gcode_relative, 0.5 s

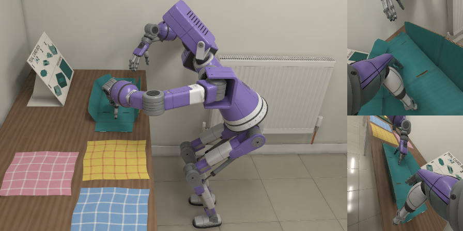R 420 -319 124, 1 0 -100, 69 73 1, 96, tips 15 -13 123, 21 105 125, 4 106 125, -13 107 121. L 555 -6 12, 1 -1 -100, 1 100 -1, 73, tips 15 14 121, 15 -105 124, 6 -43 74, -10 -40 66. Base. Camera 471 1662 1051, -11 -84 -54, -99 9 6

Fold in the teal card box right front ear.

T1 G91 G1 X-68.6 Y3.2 Z-31.0 A-0.4 B0.1 C0.7 S96.0
T2 G91 G1 X0.0 Y0.0 Z0.0 A0.0 B0.0 C0.0 S58.3
